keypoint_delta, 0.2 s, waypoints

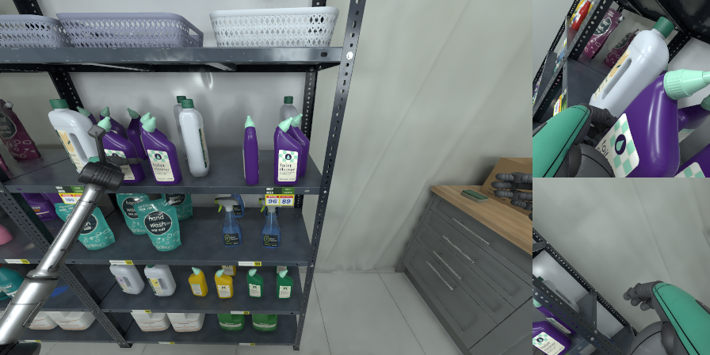R 393 152 232, -79 25 56, 58 0 81, 96, tips 15 -17 120, 21 111 122, 4 112 123, -13 112 119, -28 109 99. L -473 222 551, 1 27 96, 100 1 -1, 78, tips 16 1 124, 21 -91 125, 4 -93 125, -13 -93 121, -27 -89 109. Base. Camera 299, 0 46 89, 100 0 0

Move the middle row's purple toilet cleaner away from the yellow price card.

R500500500500500500500500500t500500500i500500500m500499500r500499500l500500500 L500501500485500499515500499t501474500i500514500m500507500r500505500l500499499 B500500500
